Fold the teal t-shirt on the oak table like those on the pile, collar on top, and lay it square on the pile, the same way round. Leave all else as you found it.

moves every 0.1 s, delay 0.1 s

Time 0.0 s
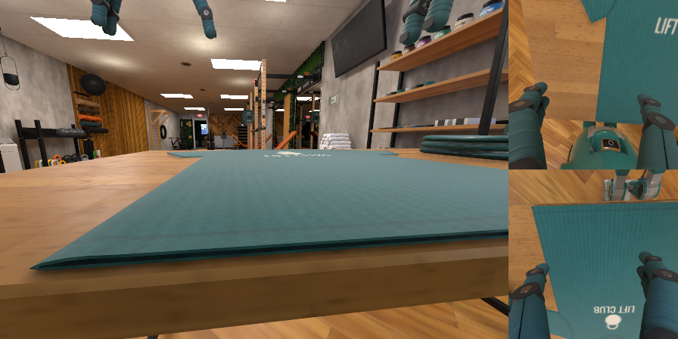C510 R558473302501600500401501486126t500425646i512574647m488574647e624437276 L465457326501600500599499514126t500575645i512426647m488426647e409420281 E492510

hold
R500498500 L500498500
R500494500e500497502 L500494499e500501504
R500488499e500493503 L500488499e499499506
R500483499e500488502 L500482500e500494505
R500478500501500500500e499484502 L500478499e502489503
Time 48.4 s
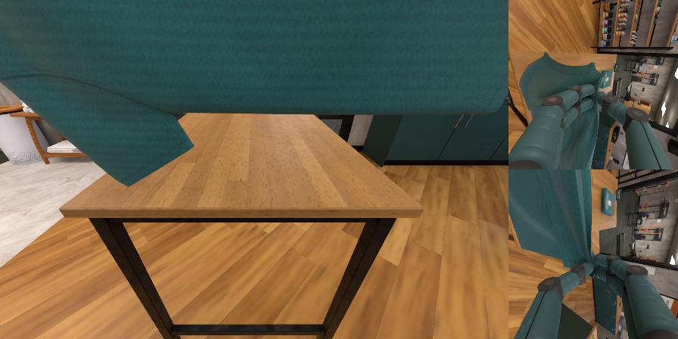C530 R572424307500558582500418558000t500492645i512509647m488508647e629433235 L418421306499557582501418557000t500511646i512493647m488493646e370431222 E500530

R501507485 L500507485
R500508485498500500500 L500508484498500500500
R500510487 L500509486
R501512490498500500500 L500511490498500499500
R500513493497500500500 L500513494497500499500
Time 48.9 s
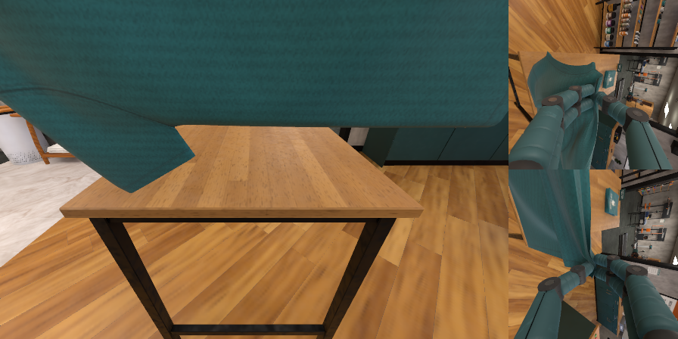C530 R572428300500559581500419559000t500492645i512509647m488508647e631434230 L418425299499559581501419559000t500511646i512493647m488493646e368433217 E500530

R500514497496500500500 L500514497496500500500
R500517499496500500500 L500516498496500500500
R501519499495500500500 L500518499495500500500
R500520499495500500500 L500520499495500500500
R500521499495500500500 L500522499495500500500
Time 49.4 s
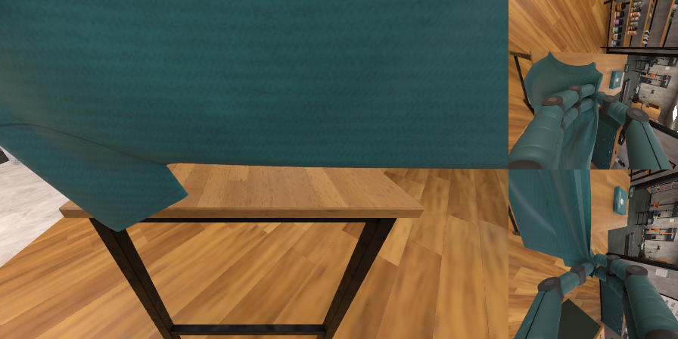C530 R573437298500565576500424565000t500492645i512509647m488508647e633435227 L419434297500565576500424565000t500511646i512493647m488493646e367435215 E500530

R500523499495500500500 L499523499495500500500
R500524500494500500500 L500524499495500500500
R500524501494500500500 L500524499495500500500
R501524501494500500500 L500524500494500500500
R501523500495500500500 L500524501494500500500
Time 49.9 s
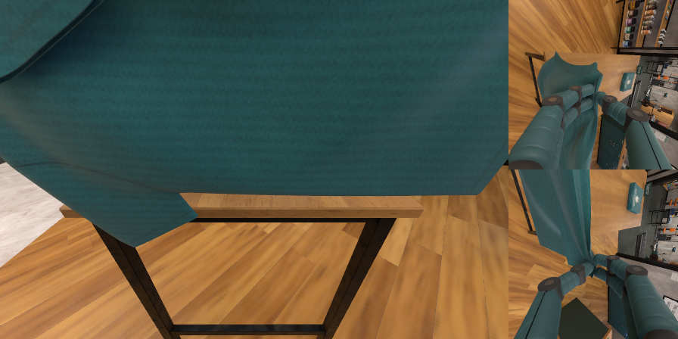C530 R572450297500572569500431572000t500492645i512509647m488508647e634437225 L419447296500572570500430572000t500510646i512493647m488493646e366436213 E500530

R500523501495500500500 L500524501494500500500
R500524501494500500500 L499524501494500500500
R500524502494500500500 L499524502494500500500
R500523503494500500500 L500523502495500500500
R500523503494500500500 L500523502495500500500
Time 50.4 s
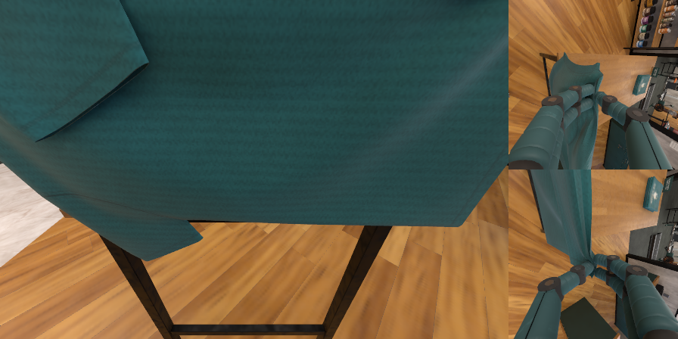C530 R573463298500579561500439579000t500492645i512509647m488508647e634439225 L418461297500579561500439579000t500510646i512493647m488493646e366437214 E500530

R500522503495500500500 L500523503494500500500
R500522503495500500500 L500522504494500500500
R500522504495500500500 L499522504495500501500
R500521505495500500500 L499521504495500501500
R500520504495500500500e499503506 L500520504495500500500
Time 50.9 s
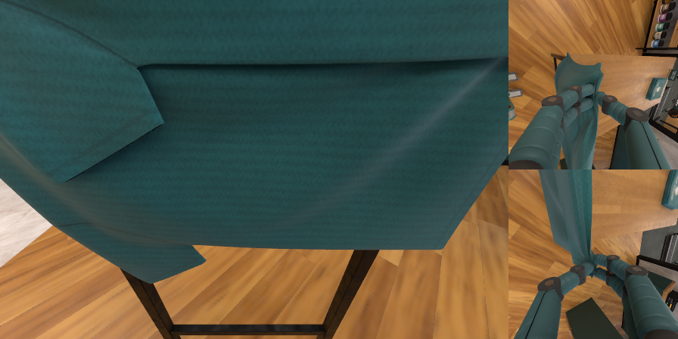C530 R572476299500585553500447585000t500492645i512509646m488508647e634441229 L418473299500585552500448585000t500510646i512493647m488493646e366438217 E500530

R500519504495500500500e499502506 L500520504496500500500
R500517505495500500500 L500519504496500500500
R500518505495500500500 L500518504495500500500
R500517504496500500500 L500516504496500500500
R500515504497500500500 L500516504497500500500
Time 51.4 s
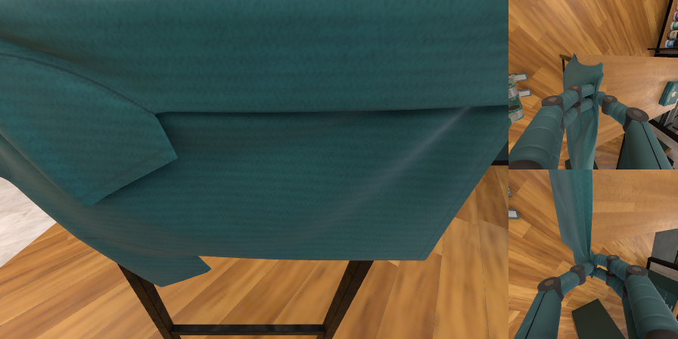C530 R572487302500590544500456590000t500492645i512509646m488508647e634444233 L418484301500590544500456590000t500510646i512493647m488493646e367439222 E500530

R501513504497500500500 L499514503497499500500e503499507
R500513504497500500500 L499513503497500500500
R500512503497500500500t500521488 L500511504497500500500
R500510503497500500500 L500511503497500500500
R500506502 L500506501
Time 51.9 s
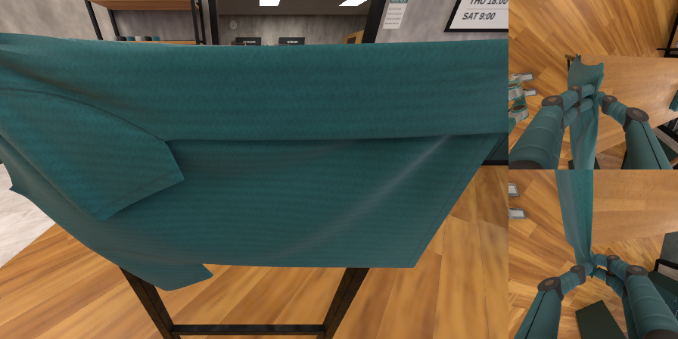C530 R572495303500592539500461592000t500492645i512508646m488508647e633446237 L418492303500592539500461592000t500510646i512493647m488493646e367439226 E500530

hold
hold
hold
hold
B501500500
